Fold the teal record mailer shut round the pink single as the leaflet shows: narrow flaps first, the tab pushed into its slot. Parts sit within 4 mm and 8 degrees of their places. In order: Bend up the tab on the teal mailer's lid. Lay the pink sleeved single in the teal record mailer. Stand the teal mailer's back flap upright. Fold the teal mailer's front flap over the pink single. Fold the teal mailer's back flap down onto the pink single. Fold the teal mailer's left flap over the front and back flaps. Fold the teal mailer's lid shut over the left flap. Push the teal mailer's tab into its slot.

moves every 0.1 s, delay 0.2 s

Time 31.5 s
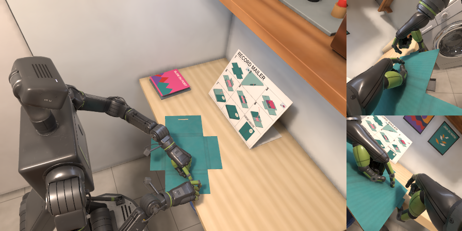C549 R518761370548585523576447537038t515511613i515582613m506544574r490540566l479539560e426752295 L509768397526593475433536565000t533422595i529389620m505460564r490463559l478463554e424737474

R499493504
R499495503t501502499 Li499510504
R499497503 Lt501501501
R499498504t502502499
R499498505
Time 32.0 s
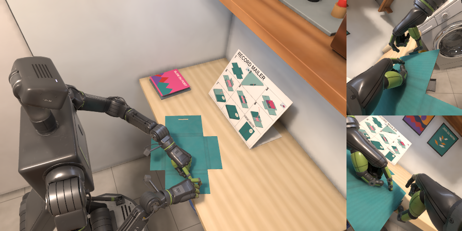C549 R518758371548585523576447537037t514511613i515582613m506544574r490540566l479539560e428752296 L509768397526593474433536565000t533423595i529389621m505460564r490463559l478463554e424737474

R499498506t503502499
R499498507t504502499 Lt500499500
R499500508 Lt499499499
R499502507
R499504506t503499500 Li501509502
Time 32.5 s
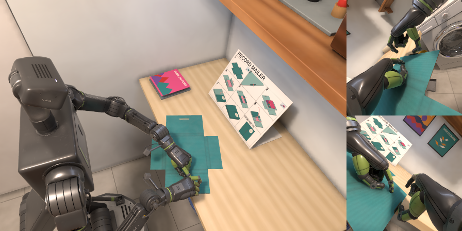C549 R517757373548585523576447537036t514513612i515582613m506544574r490540566l479539560e429753297 L509768397526593474433537565000t533423595i528390622m505460564r490463559l478463554e423737474

R500503504t503499501
R500502502t502498501
R499497499e503498496
R499490496t501498501 Li500510503
R500481494t500498501
